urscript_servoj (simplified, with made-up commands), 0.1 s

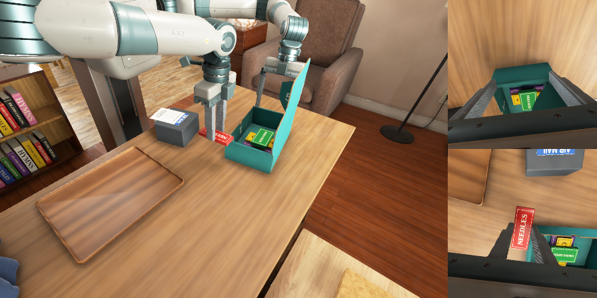R joints 108 37 -109 111 101 -78 73, 559 -173 116, -1 -1 -100, 4 100 -1, 39. L joints 90 33 -91 93 97 -75 -28, 649 98 88, 1 -27 -96, 100 5 0, 118. Torso joints 565. Base. Camera 839 -640 522, -36 67 -66, 87 49 2
right: servoj([1.8852, 0.6391, -1.9032, 1.9330, 1.7609, -1.3656, 1.2713])
right: rq_move(177)
left: servoj([1.5759, 0.5712, -1.5851, 1.6216, 1.7008, -1.3165, -0.4862])
left: rq_move(19)
set_torso([0.565])
set_base([0.000, 0.000, 0.0000])

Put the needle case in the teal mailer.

right: servoj([1.8397, 0.4430, -1.8739, 1.6973, 1.7927, -1.3609, 1.1906])
right: rq_move(182)
left: servoj([1.5645, 0.5664, -1.5973, 1.6228, 1.6842, -1.3091, -0.4826])
set_base([0.000, 0.000, 0.0001])
